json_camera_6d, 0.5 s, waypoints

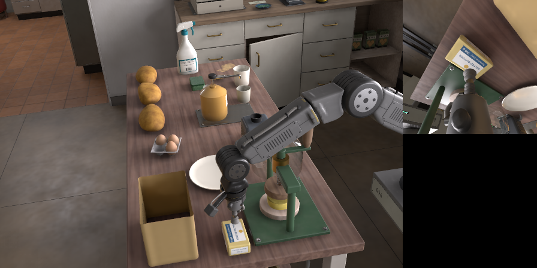R 93 241 1164, 8 85 53, -87 -20 44, 40. Camera 908, -8 -84 -53
{"arm": {"position": [0.093, 0.241, 1.164], "rotation": [-0.480, 0.496, -0.724, -0.874, -0.199, 0.443], "gripper": 0.040}}

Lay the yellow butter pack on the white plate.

{"arm": {"position": [0.095, 0.275, 1.186], "rotation": [-0.480, 0.496, -0.724, -0.874, -0.199, 0.443], "gripper": 0.000}}
